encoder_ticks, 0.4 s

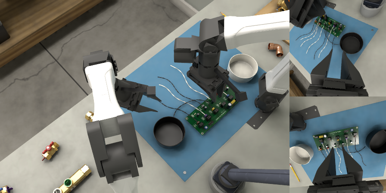R joints 37 -6 116 77 84 41, 176 -155 103, -15 1 -99, 7 100 0, 24. L joints 32 34 76 82 49 43, 287 2 124, -47 -48 -74, -36 87 -33, 30. Camera 37 289 945, 32 -31 -90, -72 -69 -2
2470,1975,3373,2921,3008,2513,24,2410,2432,2910,2979,2608,2540,30

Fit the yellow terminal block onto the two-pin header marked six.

done
